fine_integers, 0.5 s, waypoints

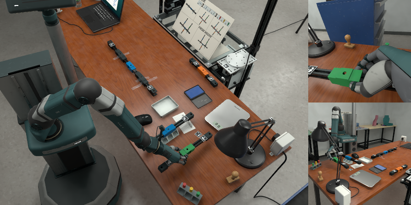R 371 556 79, -19 69 -69, 98 21 -5, 25, tips 15 29 123, 22 68 125, 4 69 125. Base. Camera 879 185 1277, -56 24 -79, 39 92 0
37127,55561,7854,-15401,-18671,-5924,2457,1468,2876,12334,2174,6751,12485,361,6916,12469,0,0,0

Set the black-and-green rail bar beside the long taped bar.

37185,56613,12739,-15308,-18730,-5880,977,1832,5681,11215,2069,4779,11784,397,5843,12092,0,0,0
